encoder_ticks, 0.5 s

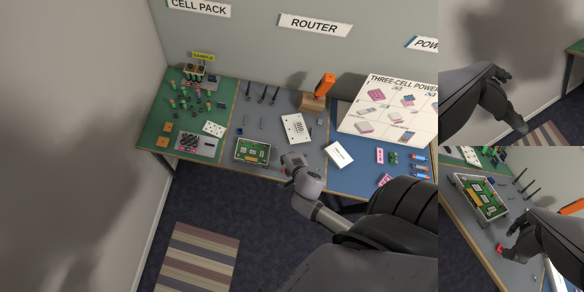R joints -44 14 106 -31 -41 63, 194 -402 54, -5 -10 -99, 83 -55 1, 15, tips 15 26 124, 22 68 125, 5 43 74, -11 40 67, -27 37 60. L joints -63 8 141 -16 -35 49, 195 293 218, 22 -20 -96, -89 -45 -11, 96, tips 15 12 123, 26 -105 124, 5 -106 125, -16 -106 122, -40 -102 103. Torso joints 624. Base. Camera 202 -37 909, 27 -24 -93, -66 -75 0
1545,2206,3255,1690,1576,2770,15,15,26,124,22,68,125,5,43,74,-11,40,67,-27,37,60,1330,2138,3653,1871,1655,2608,96,15,12,123,26,-105,124,5,-106,125,-16,-106,122,-40,-102,103,624,0,0,2048

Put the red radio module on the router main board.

1573,2167,3228,1634,1471,2905,15,14,25,125,22,68,125,5,43,74,-12,40,66,-27,38,59,1330,2139,3653,1871,1655,2609,96,15,12,123,26,-105,124,5,-106,125,-16,-106,122,-40,-102,103,624,0,0,2048
